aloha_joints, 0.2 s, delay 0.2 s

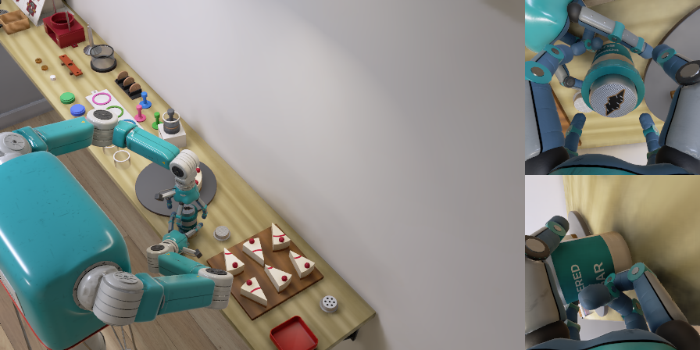R joints 56 14 -101 88 -18 -59 -30, 443 61 19, 76 45 -47, -65 45 -62, 30, tips 0 -62 123, -14 0 91, 0 -19 72, -74 0 123. L joints 68 26 -70 85 -108 87 -168, 459 72 111, 1 0 -100, -53 85 0, 102, tips 0 58 123, 58 0 123, 0 -58 123, -58 0 123. Torso joints 576. Camera -253 -1000 1626, 48 50 -72, 76 -64 6
[1.186, 0.458, -1.221, 1.487, -1.890, 1.520, -2.929, 0.81, 0.000, 0.058, 0.123, 0.058, 0.000, 0.123, 0.000, -0.058, 0.123, -0.058, 0.000, 0.123, 0.974, 0.247, -1.756, 1.539, -0.313, -1.036, -0.531, 0.24, 0.000, -0.062, 0.123, -0.014, 0.000, 0.091, 0.000, -0.019, 0.072, -0.074, 0.000, 0.123, 0.576]

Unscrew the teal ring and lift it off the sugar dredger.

[1.187, 0.458, -1.220, 1.487, -1.891, 1.520, -2.929, 0.81, 0.000, 0.058, 0.123, 0.058, 0.000, 0.123, 0.000, -0.058, 0.123, -0.058, 0.000, 0.123, 0.974, 0.247, -1.756, 1.539, -0.313, -1.036, -0.531, 0.12, 0.000, -0.046, 0.123, -0.017, 0.000, 0.081, 0.000, -0.017, 0.080, -0.054, 0.000, 0.129, 0.576]
